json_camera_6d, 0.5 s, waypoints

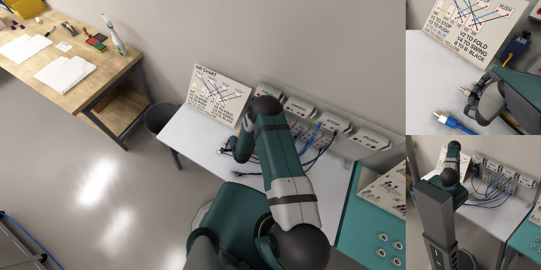R 147 63 1063, -32 31 90, 35 -84 41, 3, tips 18 34 106, 18 58 107, 6 45 63. Base. Camera 1846, 0 -44 -90
{"arm": {"position": [0.147, 0.063, 1.063], "rotation": [-0.880, -0.447, -0.162, 0.350, -0.840, 0.415], "gripper": 0.003, "thumb": [0.018, 0.034, 0.106], "index": [0.018, 0.058, 0.107], "middle": [0.006, 0.045, 0.063]}, "base": [0.000, 0.000, 0.000]}

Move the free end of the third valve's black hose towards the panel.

{"arm": {"position": [0.148, 0.069, 1.080], "rotation": [-0.878, -0.452, -0.159, 0.356, -0.838, 0.414], "gripper": 0.000, "thumb": [0.019, 0.039, 0.103], "index": [0.020, 0.054, 0.106], "middle": [0.006, 0.045, 0.062]}, "base": [0.000, 0.000, 0.000]}
